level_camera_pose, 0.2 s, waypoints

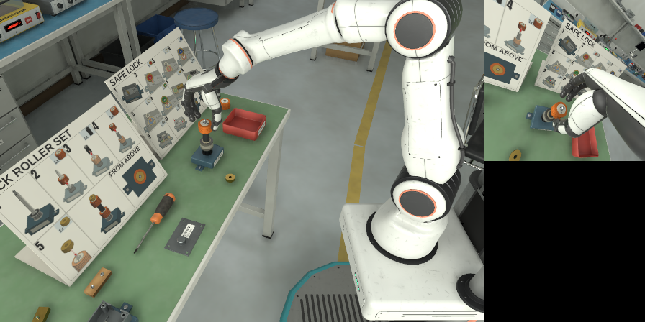R -113 677 900, 0 100 -1, -76 1 65, 61, tips 22 27 176, 33 109 178, 9 109 177, -14 57 92, -30 56 83. Camera 1654, 0 69 73, 100 0 0
R472669475500600499424501565061t500500500i500500500m500500500r500500500l500500500

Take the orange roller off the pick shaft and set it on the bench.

R472672475500600500424500565044t500508500i500488500m500488500r500500502l501500502
